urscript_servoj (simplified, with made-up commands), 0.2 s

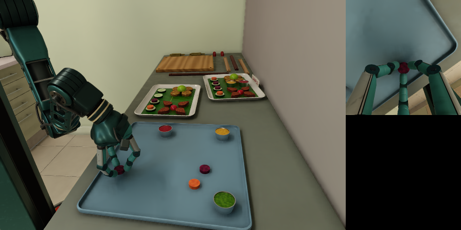R joints 67 17 119 32 -106 145, 279 -333 36, 0 0 -100, -96 27 0, 24, tips 0 -19 152, 18 10 152, -18 10 152. Torso joints 585. Base. Camera 287 -838 427, 25 85 -46, 95 -32 -6
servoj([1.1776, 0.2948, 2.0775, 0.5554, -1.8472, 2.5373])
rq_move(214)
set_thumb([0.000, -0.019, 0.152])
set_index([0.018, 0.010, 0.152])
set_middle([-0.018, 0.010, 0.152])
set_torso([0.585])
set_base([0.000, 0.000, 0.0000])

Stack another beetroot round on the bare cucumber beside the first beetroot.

servoj([1.0988, 0.2999, 2.1909, 0.5659, -1.9413, 2.6136])
rq_move(240)
set_thumb([0.000, -0.015, 0.150])
set_index([0.011, 0.007, 0.149])
set_middle([-0.012, 0.007, 0.149])
set_base([0.000, 0.000, 0.0003])
